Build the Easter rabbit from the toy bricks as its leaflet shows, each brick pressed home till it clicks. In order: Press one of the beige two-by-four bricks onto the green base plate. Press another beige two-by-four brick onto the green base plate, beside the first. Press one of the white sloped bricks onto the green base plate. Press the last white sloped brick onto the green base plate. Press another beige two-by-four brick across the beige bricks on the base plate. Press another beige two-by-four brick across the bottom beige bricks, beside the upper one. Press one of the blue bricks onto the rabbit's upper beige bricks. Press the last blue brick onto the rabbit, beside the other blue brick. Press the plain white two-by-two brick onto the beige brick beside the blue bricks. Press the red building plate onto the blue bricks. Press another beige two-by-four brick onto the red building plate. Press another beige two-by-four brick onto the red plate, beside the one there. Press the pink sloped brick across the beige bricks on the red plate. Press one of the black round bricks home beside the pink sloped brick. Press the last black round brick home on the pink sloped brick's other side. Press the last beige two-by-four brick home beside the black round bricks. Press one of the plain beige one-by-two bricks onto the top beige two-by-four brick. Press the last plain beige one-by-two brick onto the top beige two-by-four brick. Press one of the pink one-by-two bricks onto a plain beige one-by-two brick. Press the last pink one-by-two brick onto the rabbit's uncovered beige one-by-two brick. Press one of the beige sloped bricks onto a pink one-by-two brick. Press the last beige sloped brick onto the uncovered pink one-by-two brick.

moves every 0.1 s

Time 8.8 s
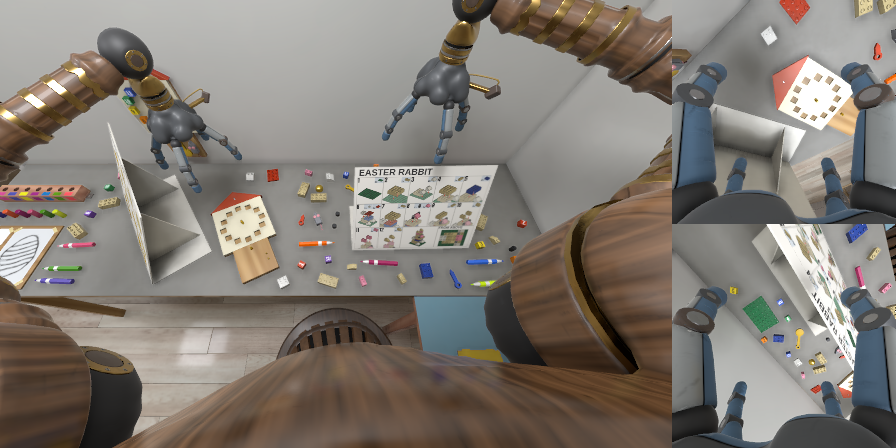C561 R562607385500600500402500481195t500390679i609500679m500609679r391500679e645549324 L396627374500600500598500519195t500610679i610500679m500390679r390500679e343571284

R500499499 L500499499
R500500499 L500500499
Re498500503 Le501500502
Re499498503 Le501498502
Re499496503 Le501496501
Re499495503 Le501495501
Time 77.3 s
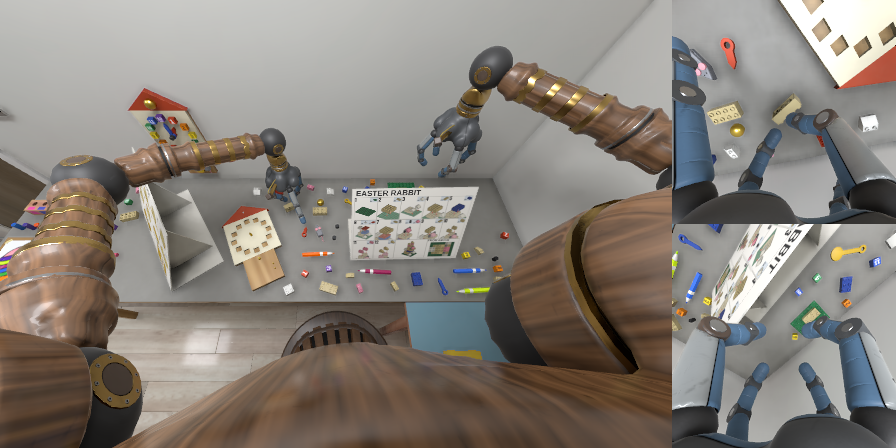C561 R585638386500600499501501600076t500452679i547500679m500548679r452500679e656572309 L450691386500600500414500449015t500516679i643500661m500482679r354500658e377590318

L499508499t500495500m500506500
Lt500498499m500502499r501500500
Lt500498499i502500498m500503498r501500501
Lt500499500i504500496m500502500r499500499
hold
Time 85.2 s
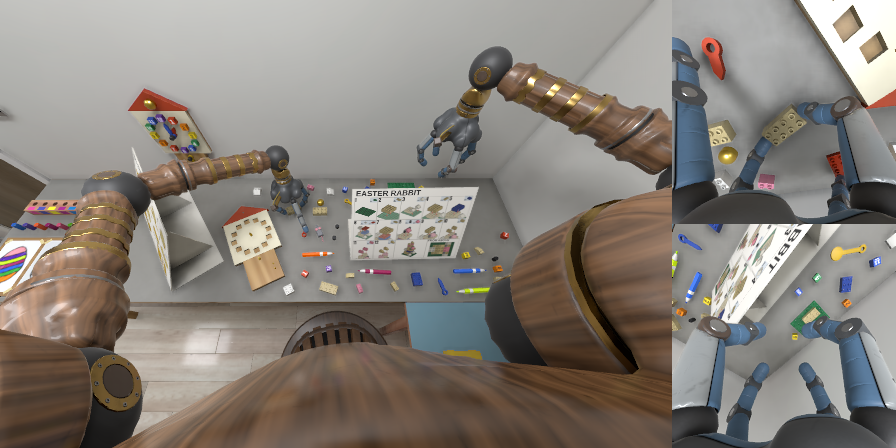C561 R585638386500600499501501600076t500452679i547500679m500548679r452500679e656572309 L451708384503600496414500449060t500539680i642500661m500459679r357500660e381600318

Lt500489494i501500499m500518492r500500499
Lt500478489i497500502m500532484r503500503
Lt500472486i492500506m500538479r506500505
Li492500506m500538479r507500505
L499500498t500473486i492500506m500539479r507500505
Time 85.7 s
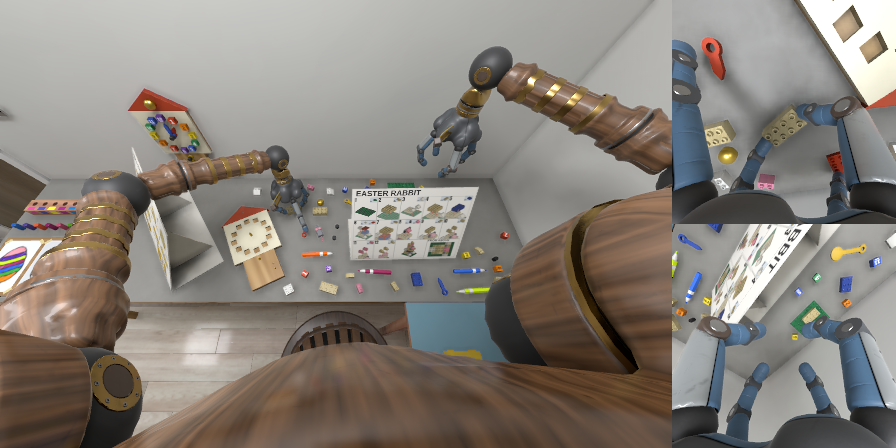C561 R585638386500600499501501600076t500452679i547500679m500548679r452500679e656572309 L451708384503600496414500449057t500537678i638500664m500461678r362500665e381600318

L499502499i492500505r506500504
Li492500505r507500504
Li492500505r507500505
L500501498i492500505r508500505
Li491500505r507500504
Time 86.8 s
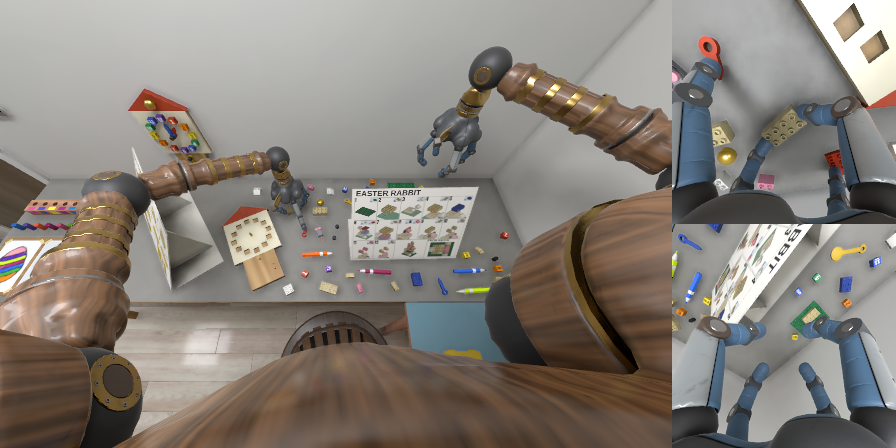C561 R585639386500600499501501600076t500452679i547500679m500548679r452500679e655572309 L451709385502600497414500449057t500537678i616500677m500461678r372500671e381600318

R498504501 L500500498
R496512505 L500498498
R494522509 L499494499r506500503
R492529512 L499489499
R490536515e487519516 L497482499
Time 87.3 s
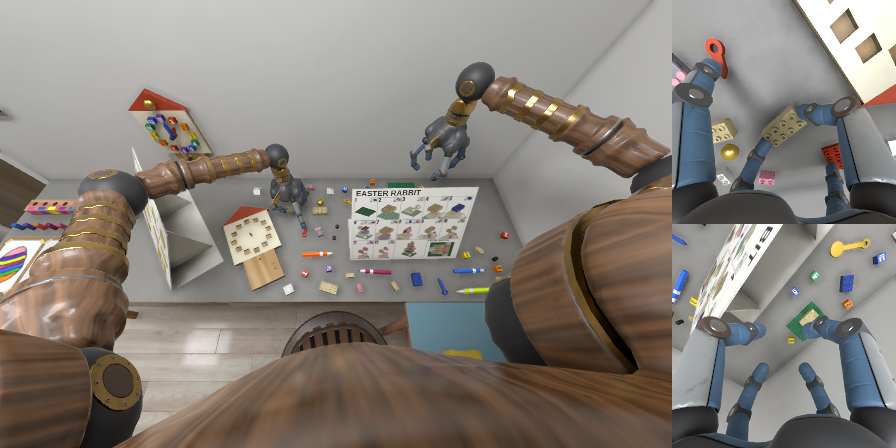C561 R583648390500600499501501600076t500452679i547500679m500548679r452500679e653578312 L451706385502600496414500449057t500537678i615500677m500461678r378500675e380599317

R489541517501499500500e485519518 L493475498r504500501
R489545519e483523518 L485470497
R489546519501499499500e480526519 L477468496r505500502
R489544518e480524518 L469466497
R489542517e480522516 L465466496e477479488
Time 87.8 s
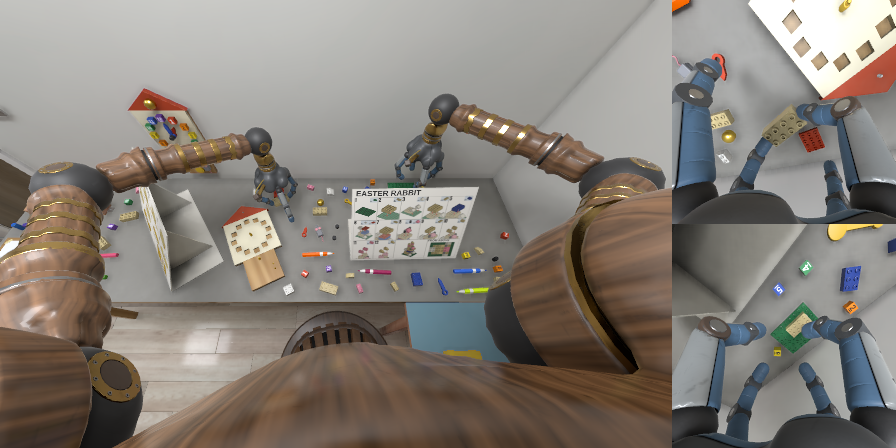C561 R577675402500600499500501600076t500452679i547500679m500548679r452500679e643590321 L440688383503600496414500449057t500537678i615500677m500461678r384500677e370589313

R490539515502499500500e481521514 L463465495e476478486
R492534514e482519512 L462465495e477479485
R494530511e484517511 L462466495e480481484
R495525509e485514509 L462467496e480481484
R496521506e488512507 L464469496e483483485
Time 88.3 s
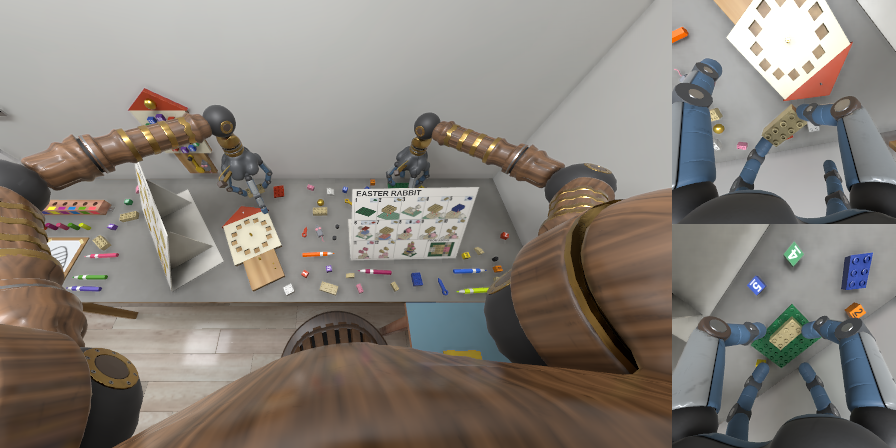C561 R573694409500600500499500600076t500452679i547500679m500548679r452500679e635599327 L419670381503600496414501449057t500537678i615500677m500461678r385500677e357577303

R497517502 L466471495e485484485
R499511500 L470474496e488488487
R500504499 L474477497e491488490
L477481496e493490492
L480482497e495491494
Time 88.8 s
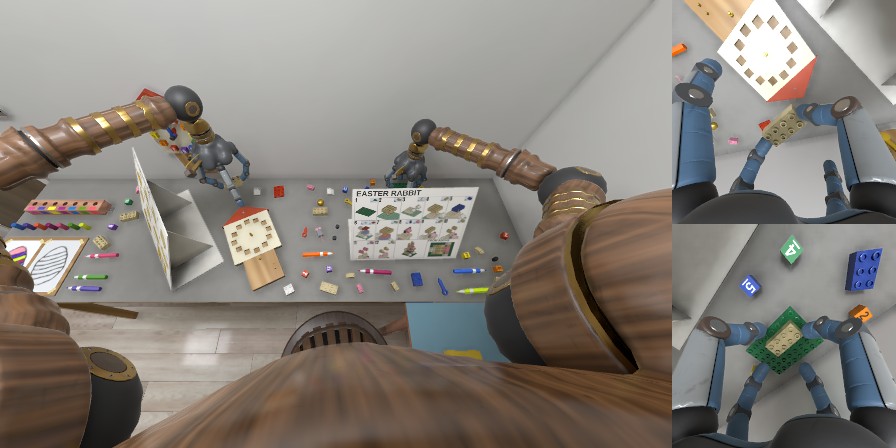C561 R573698410500600500499500600076t500452679i547500679m500548679r452500679e633602327 L404657379503600496414500449057t500537678i615500677m500461678r385500677e349569294

L483485498e496493495
L486488498e497495496
R500499499 L491492498e499498499
Le502499503
hold
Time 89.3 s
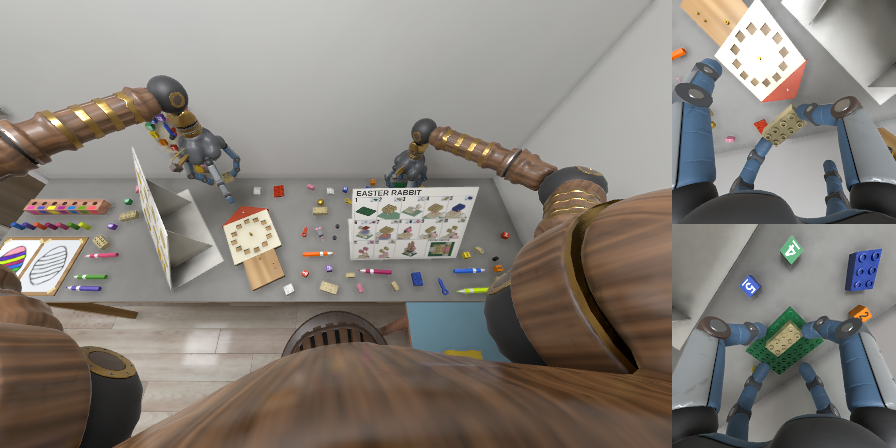C561 R573698410500600500499500600076t500452679i547500679m500548679r452500679e634603327 L399652378503600496414500449057t500537678i615500677m500461678r385500677e347566291

L500499499
hold
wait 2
L501499499
R501498499
hold
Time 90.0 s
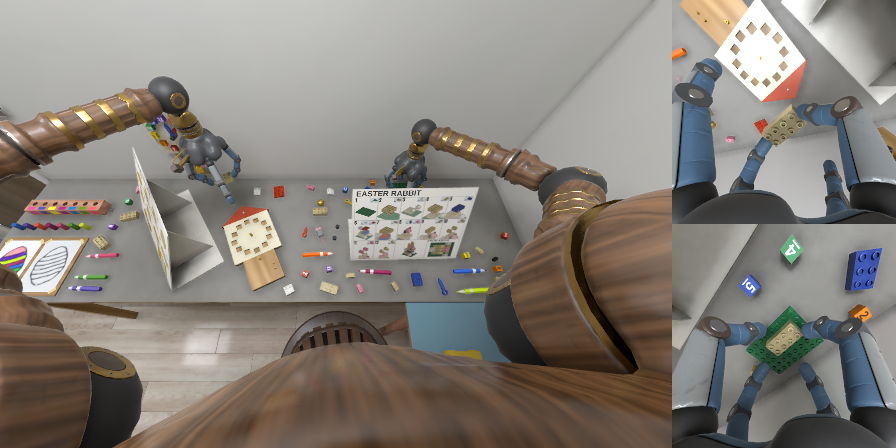C561 R573698410500600500499500600076t500452679i547500679m500548679r452500679e634602327 L399653378503600496414500449057t500537678i615500677m500461678r385500677e347566291

R500499499
hold
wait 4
R500506499
R500513499500499500500
R499515499
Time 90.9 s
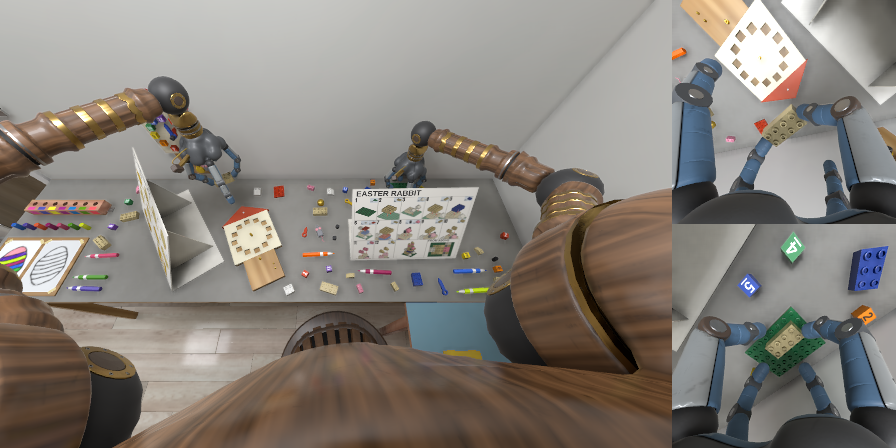C561 R573701410500600500498500600076t500452679i547500679m500548679r452500679e633604327 L399653378503600496414500449057t500537678i615500677m500461678r385500677e347566291

R499514499500500500500
R500512499
R500509499
R500505499
hold
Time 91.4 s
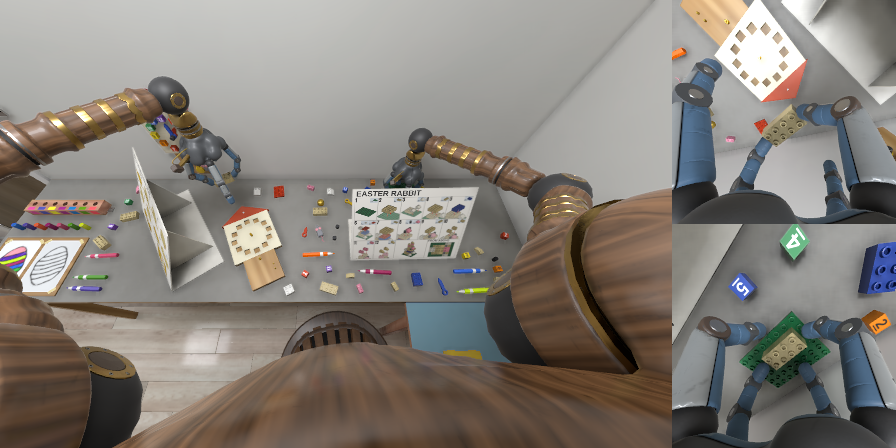C561 R573707410500600500498500600076t500452679i547500679m500548679r452500679e631607327 L399653378503600496414500449057t500537678i615500677m500461678r385500677e347566291

hold
Rt500503500i498500500m500497500r503500500
Rt500509500i492500500m500491500r509500500
Rt500512500i489500500m500488500r512500500
Rt500512500i496500500m500495500r505500500
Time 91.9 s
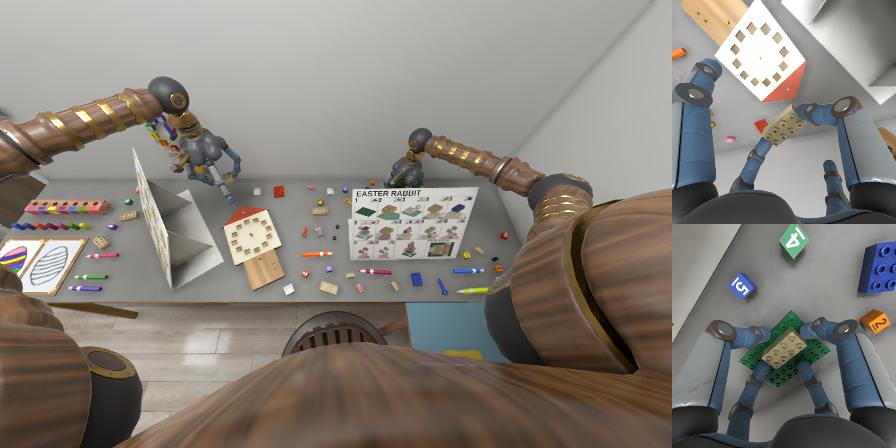C561 R573707410500600500498500600060t500463679i543500680m500542680r457499680e631607327 L399653378503600496414500449057t500537678i615500677m500461678r385500677e347566291

Rt500512500i501501499m500500499r500500499 Lt500474487m500540478
Rt500512500i503500499
Rt500512500r498500499
Rt500502498i493500498m500493498r509500497
Rt500501497i489500498m500488497r512500497
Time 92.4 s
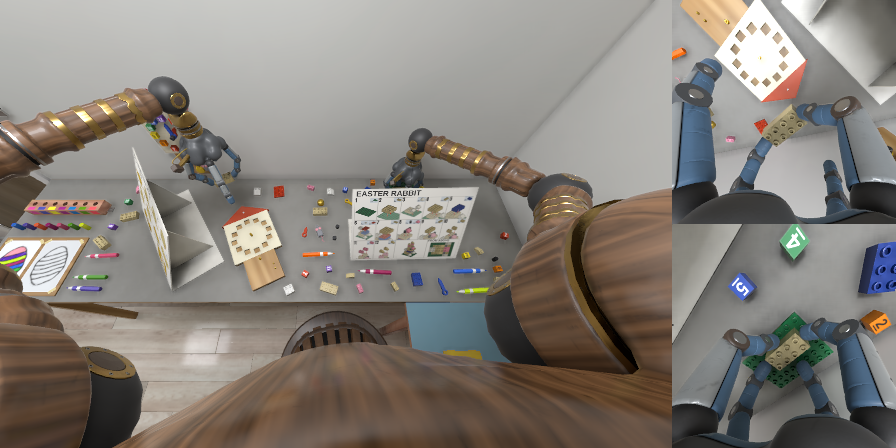C561 R573707410500600500498500600043t500476678i542500678m500539678r460500678e631607327 L399653378503600496414500449057t500537678i615500677m500461678r385500677e347566291

Rt500501497i488500497m500487497r513500497
R500500499t500503499i490500498m500491498r511500498
Rt500503499i489500497m500494498r511500497
Rt500503499i488500496m500495498r512500496
Ri486500495m500495498r513500495
R500499499t500503499i485500495m500495498r515500495
Rt500504498i484500494m500494497r516500494
R500500499i483500494m500493497r517501494
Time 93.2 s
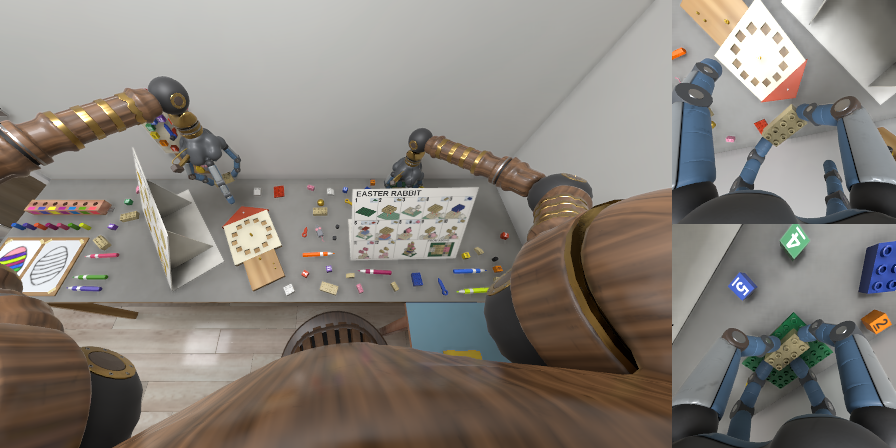C561 R573707410500600500498500600028t500480676i540500678m500527675r462500678e631607327 L399653378503600496414500449057t500537678i615500677m500461678r385500677e347566291

Rt500505497i482500493m500492497r518501493
Ri480500492m500492496r519501492
Rt500506497i479500492m500491496r520500492
Ri478500491m500490495r521500491
Rt500507496i477500490m500489494r523500490
Rt500508496i476500490m500488494r524501490
Rt500508495i475500489m500487493r525501489
Rt500509495i474500489m500486493r526501488
Rt500510494i473500488m500485492r527500487
R500494499i472500487m500484491r528500487
R500487499t500511494i470500487m500483491r529500486
R494482498t500512493i469500486m500482490r530501485
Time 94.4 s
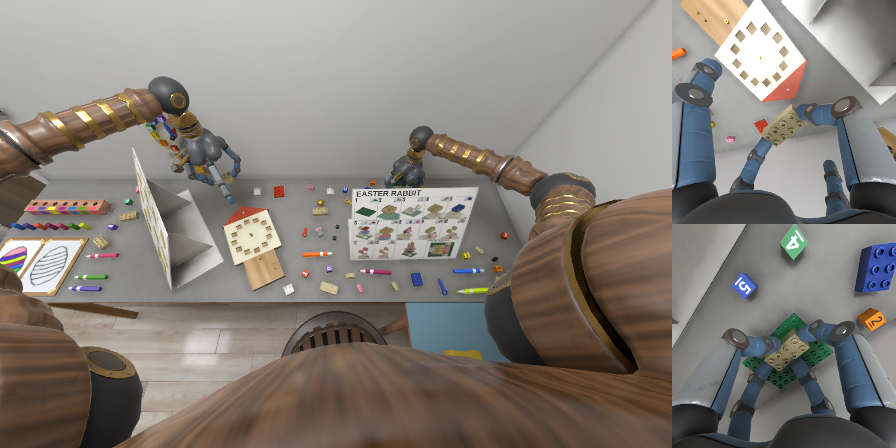C561 R573705410500600500498500600026t500481675i539500678m500526675r463499678e632606327 L399653378503600496414500449057t500537678i615500677m500461678r385500677e347566291

R486480495i468500485m500481490r531501485
R474482493500497500500t500513492m500480489r532501484e493493511
R463487492500494500500i467500483m500479488r533500483e487495515
R455492490500491500500t500514491i466500483m500478488r534500482e481499518
R450495489500488500500t500515490i465501482m500477487r535501481e478501519
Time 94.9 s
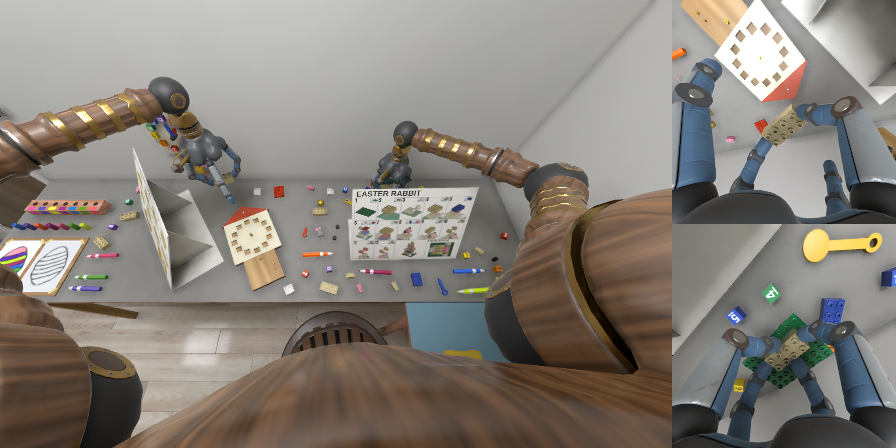C561 R555697405500600500487500599026t500481675i539500678m500526675r463499678e628604332 L399653378503600496414500449057t500537678i615500677m500461678r385500677e347566291

R449497488500487500500t500516490i464500481r536501480e475502520
R449498488500486500500i463500481m500476486r537501480e473502520
R450498488500486501500t500517490i462500480m500475485r538501480e472500521
R450498488500487501500t500517489i461500479m500474484r539500478
R450498488500487500500t500518489i460500478m500473484r540500478
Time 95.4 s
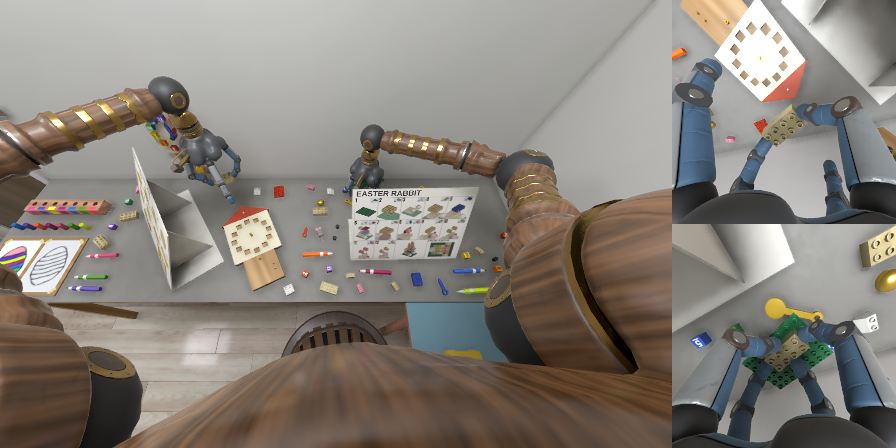C561 R526696399500600500462500592025t500481675i539500678m500526674r463500678e614604342 L399653378503600496414500449057t500537678i615500677m500461678r385500677e347566291

R450499488500486500500
R450498489500486501500e464500519
R450498489500486501500e462498519
R450498488500486500500e460499517
R450499487500487500500e459500515
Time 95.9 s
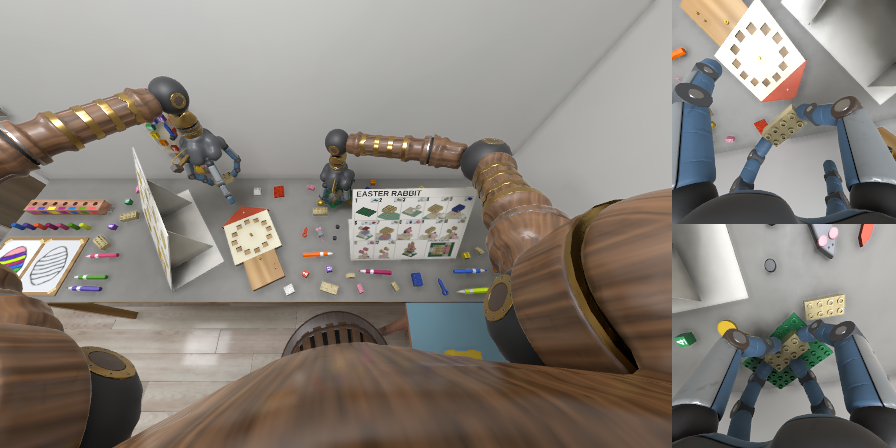C561 R498696392500600500438501579025t500481675i539500678m500526674r463500678e594604351 L400653378503600496414500449057t500537678i615500677m500461678r385500677e347566291

R450499488501487501500e459500513
R451499489501486501500e458501511
R452499488500487501500e456500510
R454500489500488501500
R458501490501489501500
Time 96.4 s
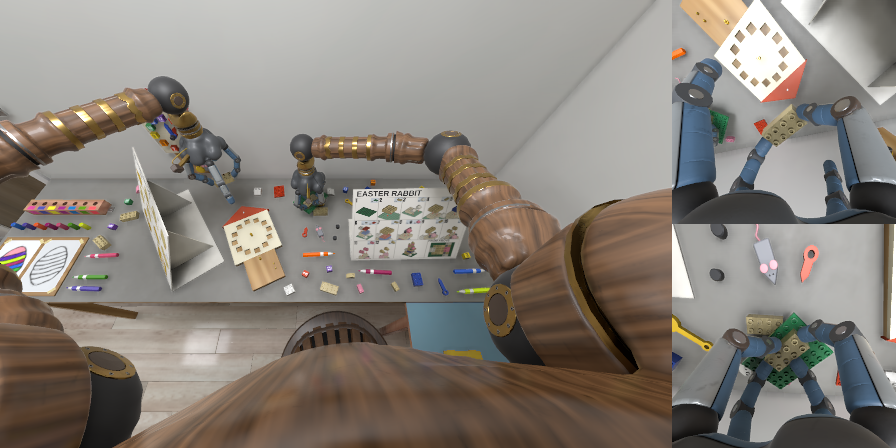C561 R474696386500600500422500563025t500481675i539500678m500526674r463500678e572603357 L400653378503600496414500449057t500537678i615500677m500461678r385500677e347566291

R462502490501491500500t500518488i459501477m500473483r540501477
R468504492500494500500e466501501
R473506493500496501500e470501500
R481510495
R491514497
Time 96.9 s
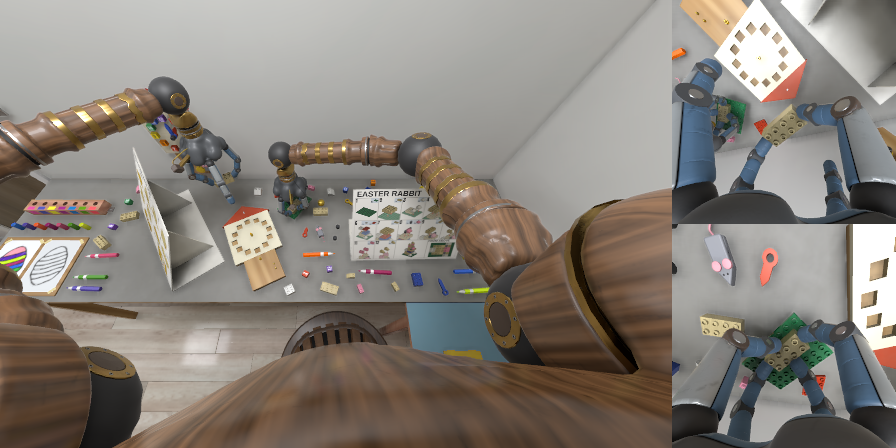C561 R456701382500600500416500554025t500481675i539500678m500526674r463500678e555605357 L400653378503600496414500449057t500537678i615500677m500461678r385500677e348566291

R498514499
R501512499
R501509499
R501506499
R501504499
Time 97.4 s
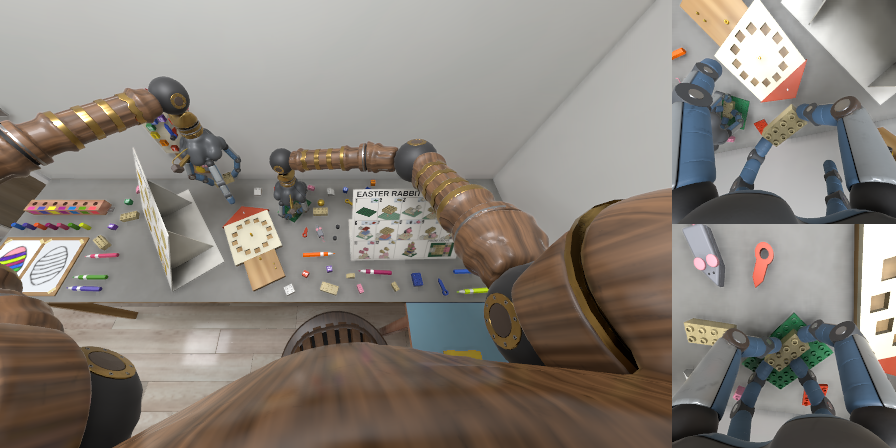C561 R455707382500600500416500554025t500481675i539500678m500526674r463500678e553608355 L400653378503600496414500449057t500537678i615500677m500461678r385500677e348566291

R501504499
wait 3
Rt500513492i468500484m500479488r531500484
Rt500505498i488500496m500492497r511500496
Rt500499500i500500501m500501500r500500501
Rt500499500i501500500m500501500r499500500
Rt500499500i501500500m500501500r499500500
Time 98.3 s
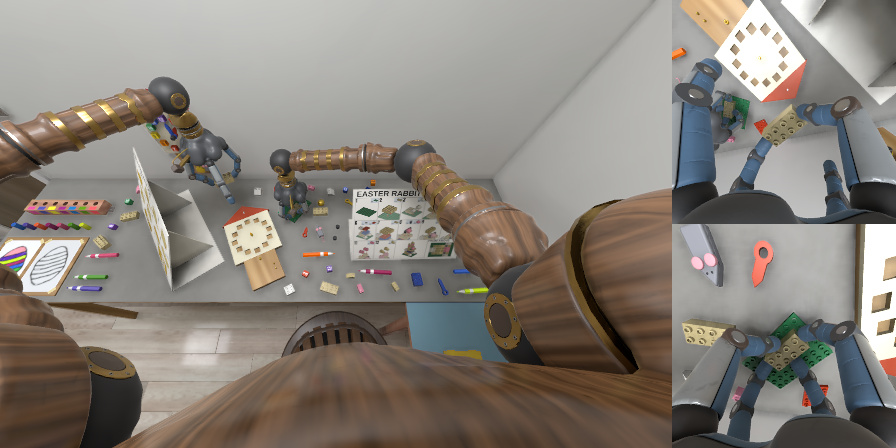C561 R455708382500600500416500554030t500479676i541500678m500528675r461499678e553609355 L400653378503600496414500449057t500537678i615500677m500461678r385500677e348566291

Rt500498499i502500499m500502499r498500499
Rt500492500i506500500m500507500r494500500
Rt500477502i513500500m500517502r486501500
Rt500479503i516500501m500515503r484501501
Ri515500501m500509503r485501501
Rt500495501i504500501m500504502r496500501
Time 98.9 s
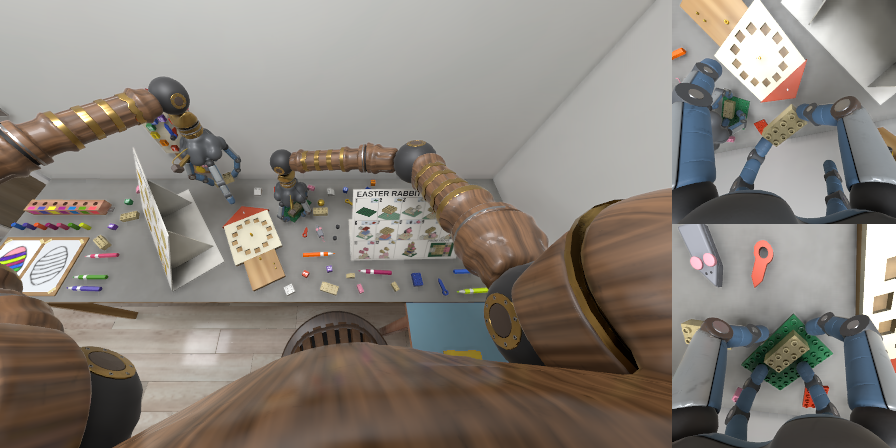C561 R455708382500600500416500554067t500456678i556500678m500543677r448501678e553609355 L400653378503600496414500449057t500537678i615500677m500461678r385500677e348566291

Rt500498501i496500500
Ri493500500m501504502r500499502
Ri493500500m501505502
Ri494500500
R501500499i495500500m501506502r499499501
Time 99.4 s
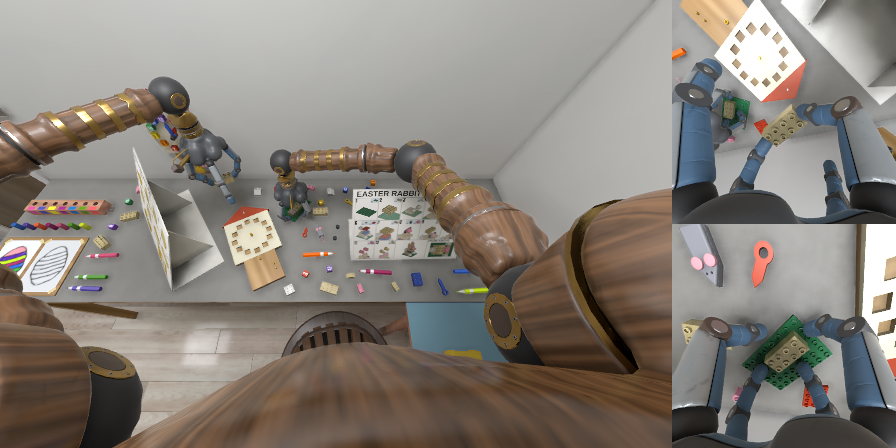C561 R455708382500600500416500554069t500454679i550500679m500543678r448500679e553609355 L400653378503600496414500449057t500537678i615500677m500461678r385500677e348566291

Ri496500500
Rm501506502
R501499499m501506502r499499500
R501494499m501506502
R502487498m501505502
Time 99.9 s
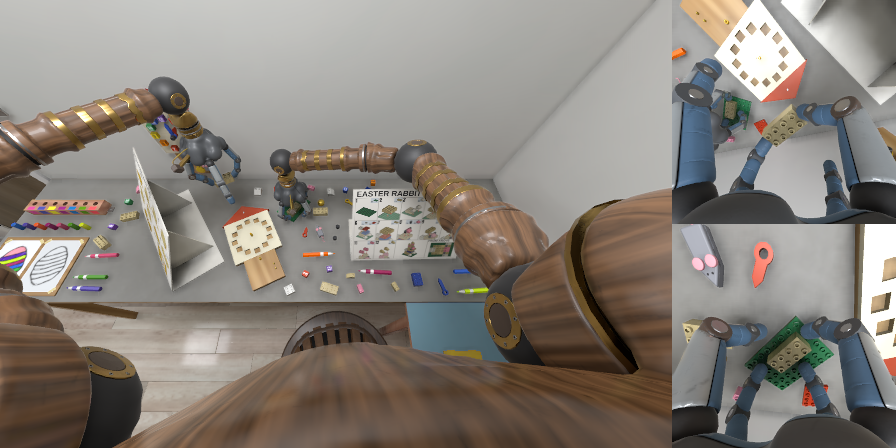C561 R455707382499600500416500554075t500454679i546500679m500548680r448499679e553609355 L400653378503600496414500449057t500537678i615500677m500461678r385500677e348566291

R504479494m500499499r502500499e504489505
R507476488m500497498r504501499
R512476479r505501499
R516478469m499498499r505500500 L502499499
R520480463r503500500e523495501 L507500500
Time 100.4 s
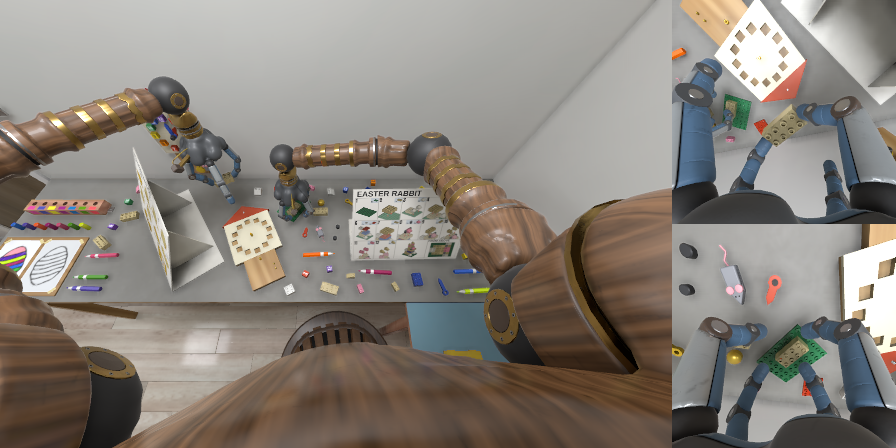C561 R460695373499600500416499554073t500454679i546500679m500546678r453500678e562604357 L400653378503600496414500449057t500537678i615500677m500461678r385500677e348566291

R522481459m500499500e522494501 L513503501500499500500
R522482458 L521511502500496500500
R522483457499500499500 L526520503500493500500
R522484458 L532528504500491501500
R521484459e517498498 L535531505501489501500e519520521
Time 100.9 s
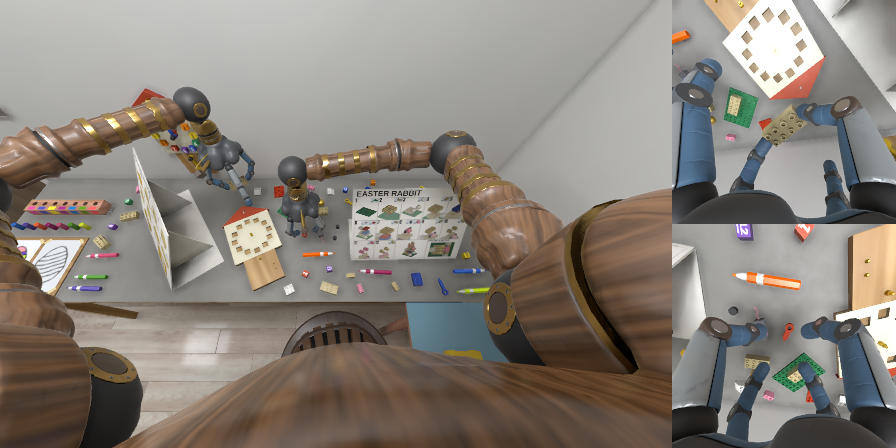C561 R471686353499600501416499554072t500454679i546500679m500546678r454500679e576603357 L410660380503600496418500443057t500537678i615500677m500461678r385500677e353572298

R520486461e514497499 L538533505501488500500e522521521
R519487464e512499498 L538533505501487500500e523523521
R516488468e510500498 L537533505501488500500e524524520
R514489473 L535532504501489499500e524524518
R512491476 L533530504501489499500e523524515
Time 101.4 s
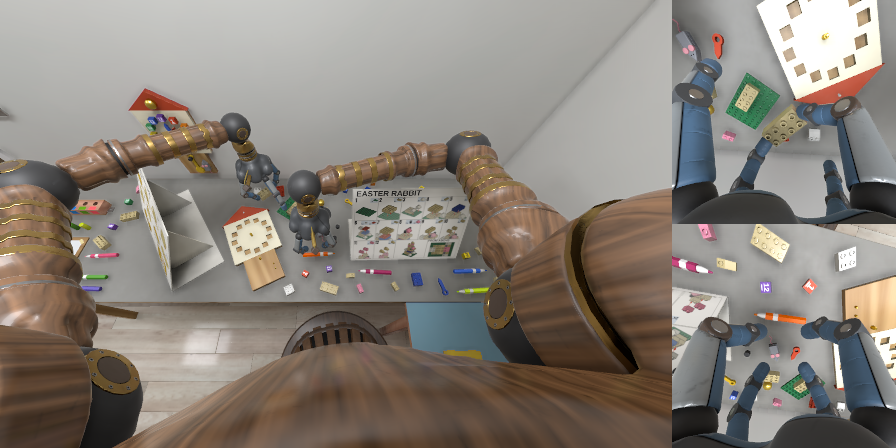C561 R482678332499600501416499554072t500454679i546500679m500546678r454500679e583602356 L431681384504600497435500424057t500537678i615500677m500461678r385500677e364584308

R511493479 L529528504501490500500e523520515
R509494483 L525525503501492500500
R507495487 L521522502501494500500
R504497492 L517519501500496499500
L512517501
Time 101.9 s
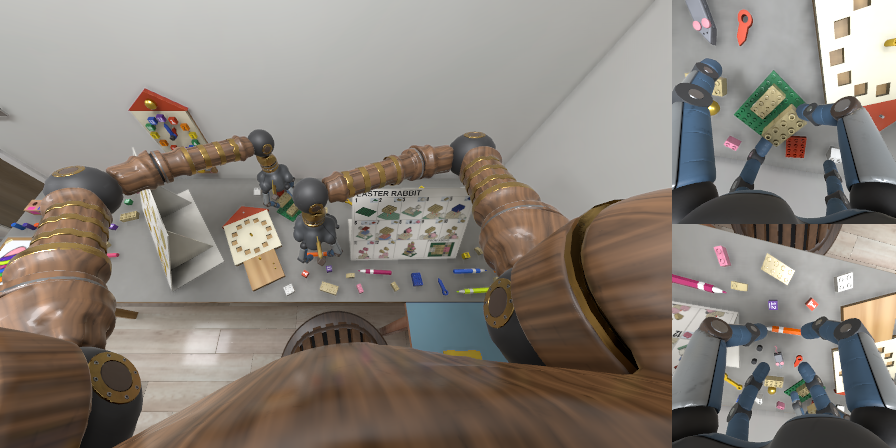C561 R486675324500600500416500554072t500454679i546500679m500546678r454500679e585602355 L444695387505600497447500415057t500537678i615500677m500461678r385500677e374594314

R500499499 L507515500501499500500
L501512500
L500506499
hold
hold
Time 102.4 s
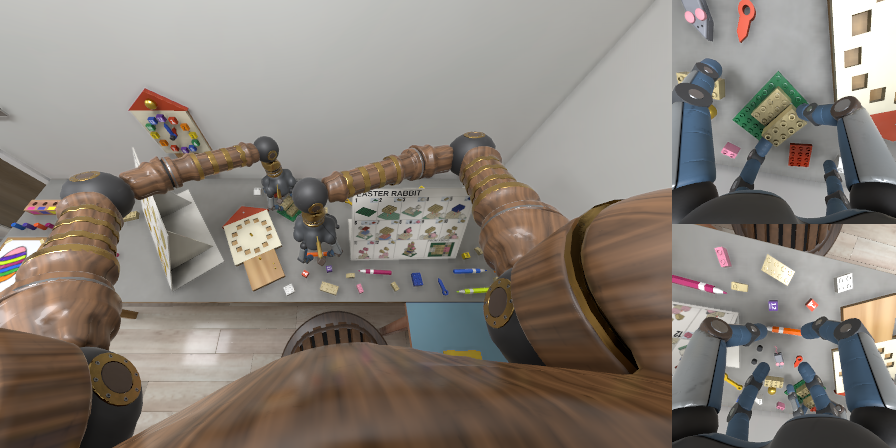C561 R486675324500600500416500554072t500454679i546500679m500546678r454500679e585602355 L446700387505600498448501415057t500537678i615500677m500461678r385500677e376597314

L500499499
hold
hold
R500500499
hold
R501500499
R501500499
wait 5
L500503500
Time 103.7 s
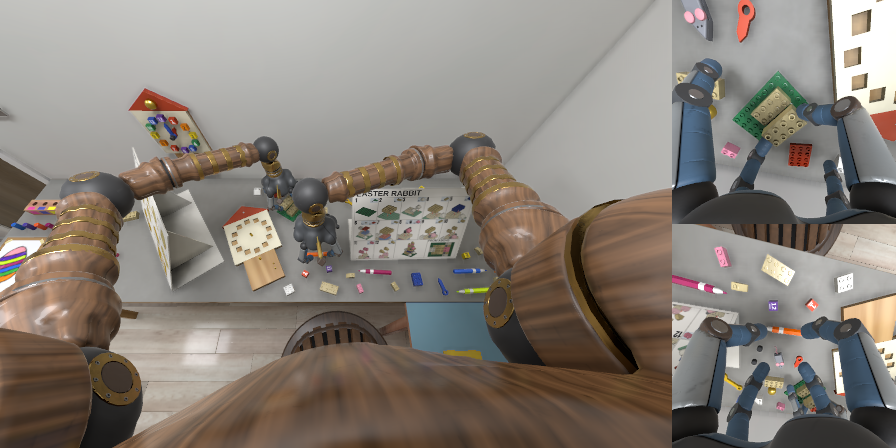C561 R486675324500600500416500554072t500454679i546500679m500546678r454500679e585602355 L446700387505600498448501415057t500537678i615500677m500461678r385500677e376597314

L500507500500500501500
L500509500
L500509501500500501500e508502505
L501507500
L502504498
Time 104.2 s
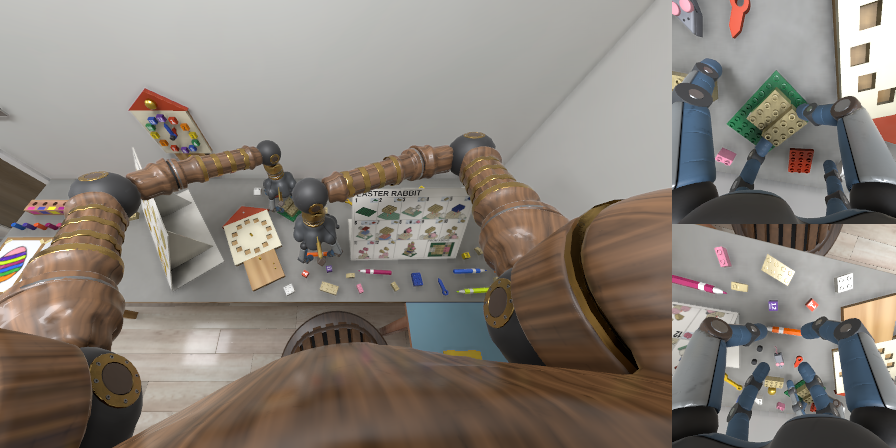C561 R486675324500600500416500554072t500454679i546500679m500546678r454500679e585602355 L446705387503600498448500415057t500537678i615500677m500461678r385500677e378599316

L501503498
L500502499
L500502499
L501503499
L501504499
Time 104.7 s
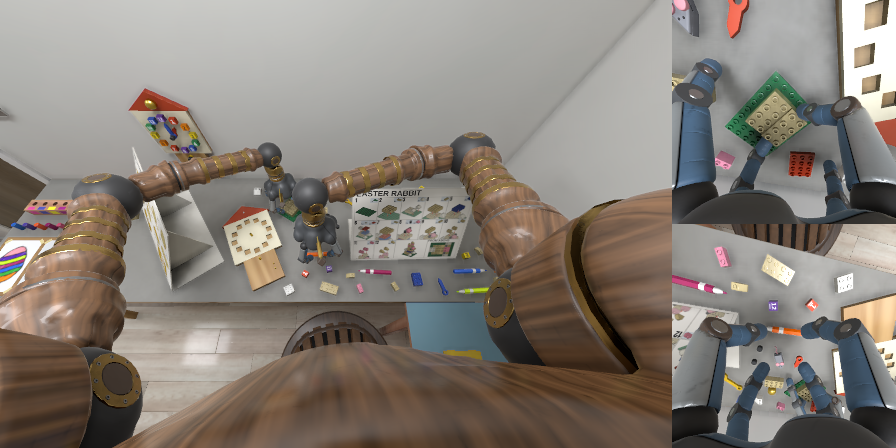C561 R486675324500600500416500554072t500454679i546500679m500546678r454500679e585602355 L446707387503600498448500415056t500537678i615500677m500461678r385500677e379600315

L500506499
L500508499
L500510499
L500511499t500473486m500538479
L500512499
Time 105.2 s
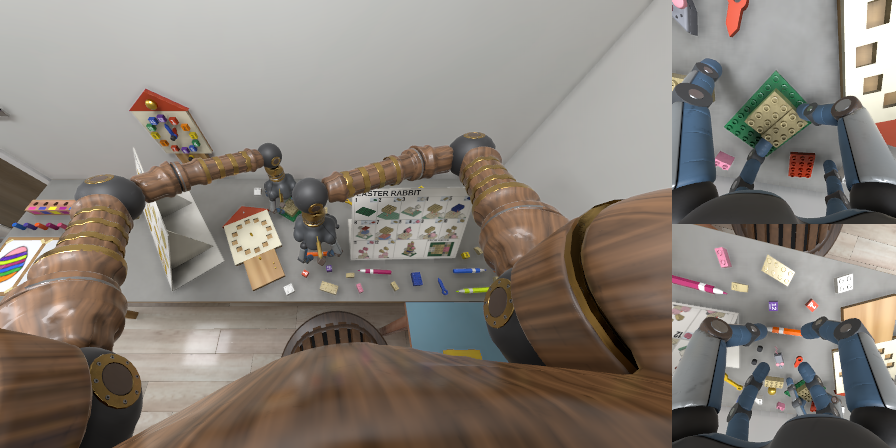C561 R486675325500600500416500554072t500454679i546500679m500546678r454500679e585603356 L446707388503600498448500415056t500538678i615500677m500462677r385500677e379601316

hold
hold
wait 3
L500513498
L500514498
L500516498
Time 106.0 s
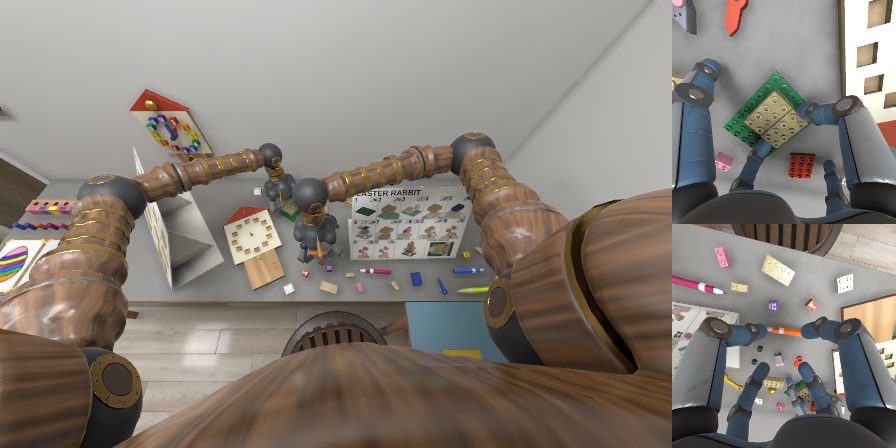C561 R486675325500600500416500554072t500454679i546500679m500546678r454500679e585603356 L446708389503600497448499415056t500538677i615500677m501462676r385500677e379601317

L500517498
L500517499
L500518498
hold
hold
hold
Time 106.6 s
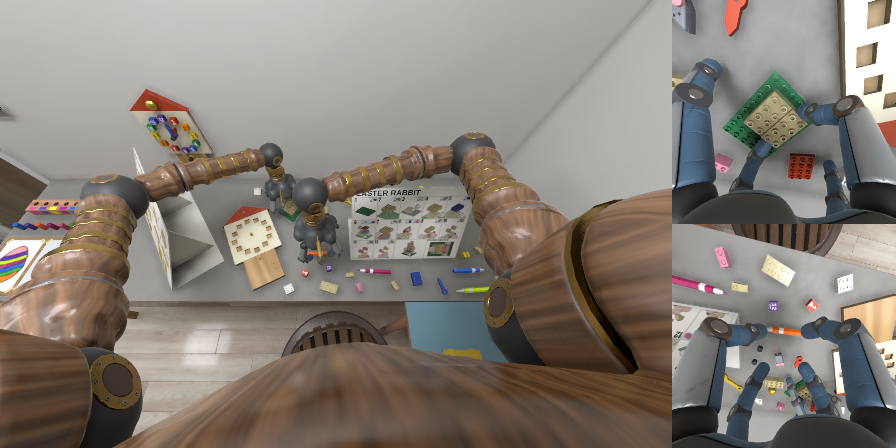C561 R486675325500600500416500554072t500454679i546500679m500546678r454500679e584603356 L445708389502600496448498415056t500538676i615500677m501462676r385500677e380601318

L499517499
hold
L500517498
hold
L500517498502501499500
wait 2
L500519498
L500521498
L500522498
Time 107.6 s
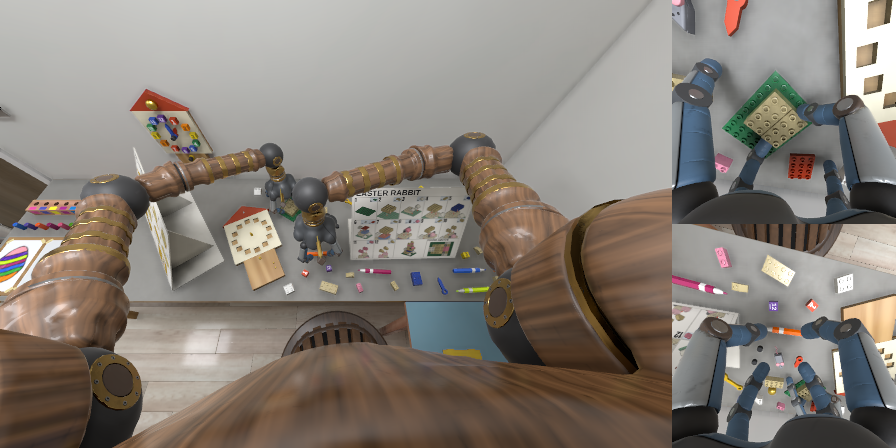C561 R486675325500600500416500554072t500454679i546500679m500546678r454500679e584603357 L445708389502600497448498415056t500538676i615500677m501462676r385500677e380601318

L500523498
L500524498
L500525498
Lm499537482
hold
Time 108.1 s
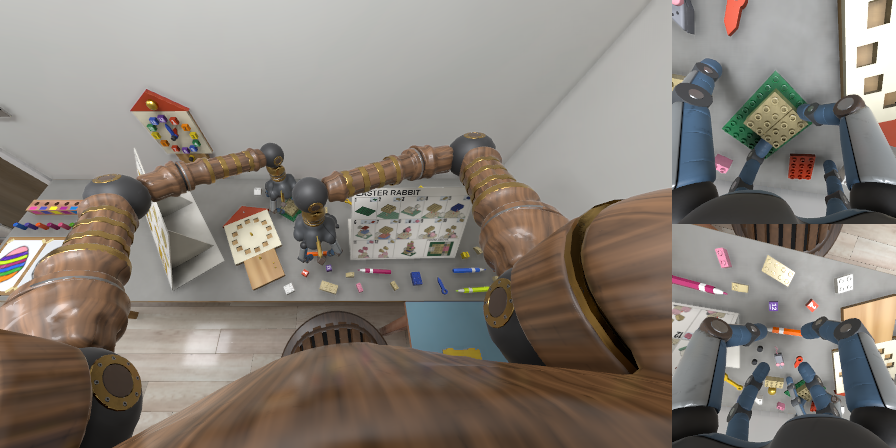C560 R485675326500600500416500554072t500454679i546500679m500546678r454500679e584603357 L445708390501600496448498415056t500538676i615500677m501462675r385500677e381602319

hold
L499525498
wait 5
L499512498t500477491m499531487e497503497
L499502498t500484495m500522493
L499500498t500494498m500508498
Lt500500499m500501499
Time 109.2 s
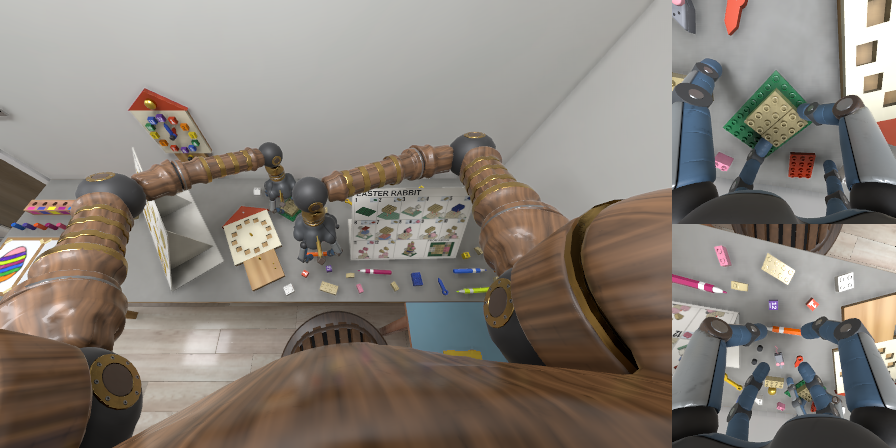C561 R486675325500600500416500554072t500454679i546500679m500546678r454500679e585602355 L446707388502600497448499415058t500539677i615500677m501462677r385500677e380600316

L501501497t500501499m500500499
L501501497t500501499m500500499
Lt500502499m500499499
Lt500505500i506500497m500495500r494500497
Lt500509502i516500491m499491502r484500491
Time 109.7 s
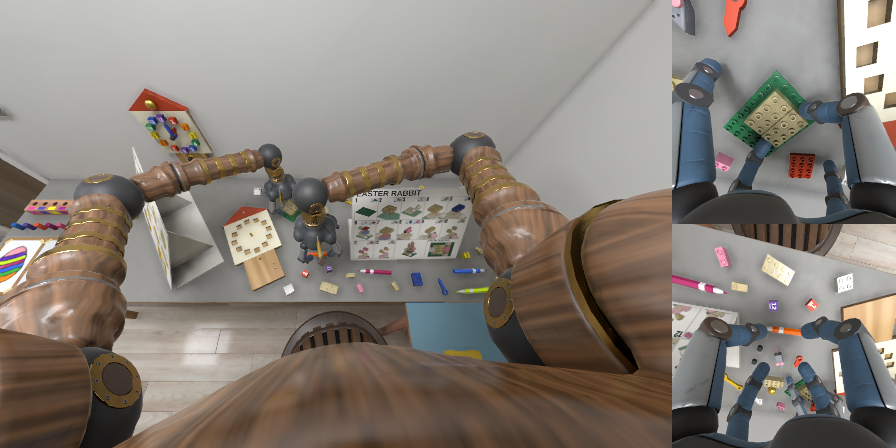C561 R486675324500600500416500554072t500454679i546500679m500546678r454500679e585602355 L446708387503600498448500415065t500543676i616500677m501459676r384500676e379600316

Li520500488m499491503r483500491
Li520500487m499490503r484500490
L500500499t500502501i515500489m500491503r487500491
L500495499i509500494m500491503r488500491
L500490500i506500496m500492503r491500493
